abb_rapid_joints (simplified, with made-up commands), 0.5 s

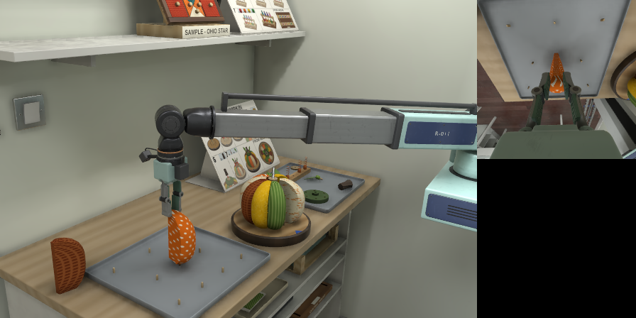R joints -47 94 220 220 0 -93 48, 663 657 163, 0 0 -100, -2 -100 0, 23. Torso joints 666. Base. Camera -81 1462 661, 53 -79 -32, -82 -56 2
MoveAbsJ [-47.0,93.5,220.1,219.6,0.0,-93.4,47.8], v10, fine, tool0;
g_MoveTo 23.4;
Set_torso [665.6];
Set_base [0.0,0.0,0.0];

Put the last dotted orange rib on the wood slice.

MoveAbsJ [-46.3,96.9,177.2,176.7,-0.1,-97.3,49.7], v400, fine, tool0;
g_MoveTo 0.3;
Set_base [-0.2,0.0,0.0];
